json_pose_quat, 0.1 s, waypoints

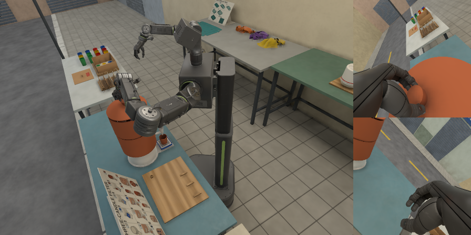R 520 -359 1185, 0 0 -100, 71 71 -1, 22, tips 13 22 105, 20 57 105, 5 56 105, -8 34 56, -18 33 50. L 438 187 1192, 0 0 -100, -85 53 0, 30, tips 13 -16 105, 21 -59 106, 6 -59 106, -8 -36 47, -18 -35 43. Base. Camera -87 1026 1858, 21 -72 -66, -98 -18 -11
{"right": {"position": [0.520, -0.359, 1.185], "rotation": [0.002, -0.382, -0.924, 0.002], "gripper": 0.022, "thumb": [0.013, 0.022, 0.105], "index": [0.020, 0.057, 0.105], "middle": [0.005, 0.056, 0.105], "ring": [-0.008, 0.034, 0.056], "little": [-0.018, 0.033, 0.050]}, "left": {"position": [0.438, 0.187, 1.192], "rotation": [0.001, -0.486, 0.874, 0.000], "gripper": 0.030, "thumb": [0.013, -0.016, 0.105], "index": [0.021, -0.059, 0.106], "middle": [0.006, -0.059, 0.106], "ring": [-0.008, -0.036, 0.047], "little": [-0.018, -0.035, 0.043]}, "base": [0.000, 0.000, 0.000]}

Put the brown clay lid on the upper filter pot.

{"right": {"rotation": [0.001, -0.381, -0.925, 0.002], "gripper": 0.023, "thumb": [0.013, 0.020, 0.104], "ring": [-0.008, 0.034, 0.055], "little": [-0.018, 0.033, 0.049]}, "left": {"position": [0.438, 0.187, 1.184], "rotation": [0.002, -0.489, 0.872, -0.001], "gripper": 0.014, "thumb": [0.014, -0.037, 0.100], "index": [0.019, -0.048, 0.103], "middle": [0.005, -0.048, 0.102], "little": [-0.018, -0.034, 0.044]}}
